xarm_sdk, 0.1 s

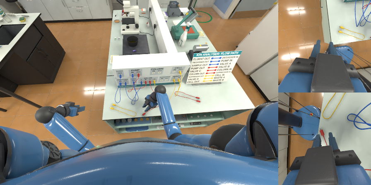R 402 -80 880, -18 41 -89, 94 34 -3, 28. L 382 360 1026, 48 -15 -87, -30 -95 0, 30. Base. Camera 97 -5 1669, 50 -4 -87, -8 -100 0
right.set_servo_cartesian([402.0, -80.4, 880.0, -177.9, -26.6, 108.9])
right.set_gripper_position(257)
left.set_servo_cartesian([381.8, 360.2, 1025.9, -179.8, -30.0, -17.4])
left.set_gripper_position(267)
base.move(0.0, 0.0, 0.0)

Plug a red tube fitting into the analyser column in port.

right.set_servo_cartesian([386.3, -75.4, 864.3, -179.5, -30.4, 118.7])
left.set_servo_cartesian([381.9, 360.2, 1025.9, -179.8, -30.0, -17.4])
